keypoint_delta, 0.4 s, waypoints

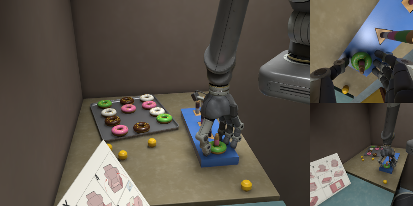R 176 575 967, 0 100 0, 76 0 65, 69, tips 0 -47 175, 30 46 178, 0 45 178, -30 45 178. Camera 629, -1 40 91, 100 3 0

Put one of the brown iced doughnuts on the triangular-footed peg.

R500480500497500497503500503t500499500i500500500m500500500r500500500
